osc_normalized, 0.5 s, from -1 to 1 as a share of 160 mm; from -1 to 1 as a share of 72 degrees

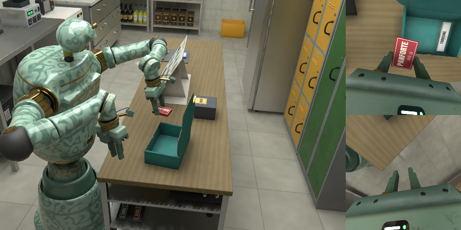R 418 -255 145, 17 0 -99, 92 -35 16, 26. L 463 107 141, 24 0 -97, -11 -99 -3, 55. Base. Camera 818 -1063 858, -21 83 -52, 96 27 4

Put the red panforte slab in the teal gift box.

[0.001, -0.002, -0.001, 0.000, 0.000, 0.000, 0.52, 0.322, -0.595, -0.225, -0.018, -0.001, 0.081, 0.05, 0.000, 0.000, 0.000]
